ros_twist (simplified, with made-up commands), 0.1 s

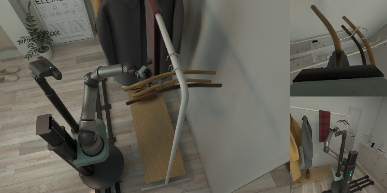R 529 -13 1185, 60 -77 22, -22 10 97, 15. Base. Camera 354 -625 2085, 8 52 -85, 98 -20 -4

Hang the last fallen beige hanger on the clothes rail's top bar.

twist: {linear: {x: 0.016, y: -0.001, z: 0.117}, angular: {x: -0.07, y: -0.02, z: 0.00}}
gripper: {position: 0.000}
cmd_vel: {linear: {x: 0.000, y: 0.000}, angular: {z: 0.00}}
